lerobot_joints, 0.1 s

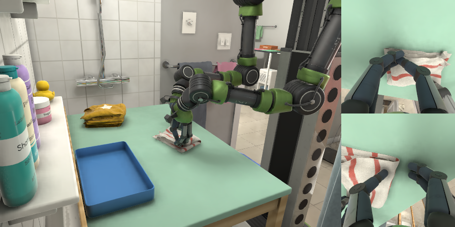R joints 2 -12 111 30 -69 136, 439 -174 819, 0 6 -100, -78 -63 -4, 43, tips 0 -31 145, 12 29 147, -12 30 147. L joints -22 8 93 33 -72 128, 508 -17 834, 2 -5 -100, 31 -95 5, 0, tips 0 2 145, 12 4 145, -12 -6 147. Torso joints 655. Base. Camera 890 697 1238, -41 -85 -34, -91 42 3
{"right_j1.pos": 1.9, "right_j2.pos": -12.1, "right_j3.pos": 111.3, "right_j4.pos": 30.0, "right_j5.pos": -68.8, "right_j6.pos": 136.5, "right_grip.pos": 34, "right_thumb_x.pos": 0.0, "right_thumb_y.pos": -30.6, "right_thumb_z.pos": 144.8, "right_index_x.pos": 11.5, "right_index_y.pos": 28.7, "right_index_z.pos": 146.7, "right_middle_x.pos": -11.5, "right_middle_y.pos": 29.5, "right_middle_z.pos": 146.7, "left_j1.pos": -21.7, "left_j2.pos": 7.6, "left_j3.pos": 92.7, "left_j4.pos": 33.2, "left_j5.pos": -72.2, "left_j6.pos": 127.5, "left_grip.pos": 0, "left_thumb_x.pos": 0.0, "left_thumb_y.pos": 1.5, "left_thumb_z.pos": 144.7, "left_index_x.pos": 11.5, "left_index_y.pos": 4.2, "left_index_z.pos": 144.8, "left_middle_x.pos": -11.5, "left_middle_y.pos": -5.9, "left_middle_z.pos": 146.8, "t1.pos": 654.6, "forward.pos": 0.0, "left.pos": 0.0, "turn_left.pos": 0.0}

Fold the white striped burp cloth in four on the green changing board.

{"right_j1.pos": 2.0, "right_j2.pos": -12.2, "right_j3.pos": 111.2, "right_j4.pos": 30.1, "right_j5.pos": -68.6, "right_j6.pos": 136.4, "right_grip.pos": 37, "right_thumb_x.pos": 0.0, "right_thumb_y.pos": -32.4, "right_thumb_z.pos": 145.1, "right_index_x.pos": 11.5, "right_index_y.pos": 32.7, "right_index_z.pos": 146.7, "right_middle_x.pos": -11.5, "right_middle_y.pos": 31.3, "right_middle_z.pos": 146.7, "left_j1.pos": -21.3, "left_j2.pos": 7.2, "left_j3.pos": 93.2, "left_j4.pos": 33.3, "left_j5.pos": -72.6, "left_j6.pos": 127.3, "left_grip.pos": 0, "left_thumb_x.pos": 0.0, "left_thumb_y.pos": 18.5, "left_thumb_z.pos": 144.7, "left_index_x.pos": 11.5, "left_index_y.pos": -14.8, "left_index_z.pos": 145.8, "left_middle_x.pos": -11.5, "left_middle_y.pos": -19.9, "left_middle_z.pos": 145.8, "t1.pos": 654.5, "forward.pos": 0.1, "left.pos": -0.1, "turn_left.pos": 0.0}
